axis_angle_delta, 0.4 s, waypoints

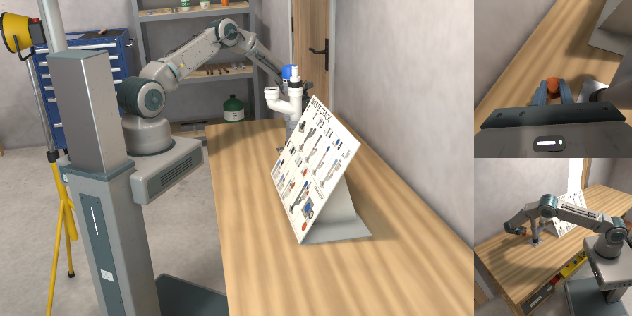R 589 -364 71, -29 -65 -71, -91 41 0, 24. Camera -944 -936 693, 78 48 -41, 49 -87 -7

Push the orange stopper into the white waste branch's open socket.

position: 12.7 -1.2 9.7; rotation: -0.15 -0.15 0.98 10.2; gripper: 0.0
